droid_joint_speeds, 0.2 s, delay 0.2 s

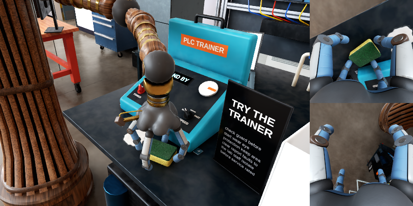R joints -43 104 80 117 74 92 14, 574 -365 302, 0 0 -100, 0 100 0, 195, tips 0 -110 179, 109 0 179, 0 109 179, -109 0 179. L joints 45 81 -92 56 84 -83 56, 840 481 34, 0 0 -100, -72 -70 0, 105, tips 0 62 179, 62 0 179, 0 -62 179, -62 0 179. Torso joints 399. Camera 1338 266 546, -79 33 -53, 38 92 0

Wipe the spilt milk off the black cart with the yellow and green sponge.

[0.00, 0.00, 0.00, 0.00, 0.00, 0.00, 0.00, 0.00, 0.000, 0.000, 0.000, 0.000, 0.000, 0.000, 0.000, 0.000, 0.000, 0.000, 0.000, 0.000, 0.00, 0.00, 0.00, 0.00, 0.00, 0.00, 0.00, 0.46, 0.000, 0.000, 0.000, 0.000, 0.000, 0.000, 0.000, 0.000, 0.000, 0.000, 0.000, 0.000, 0.000]
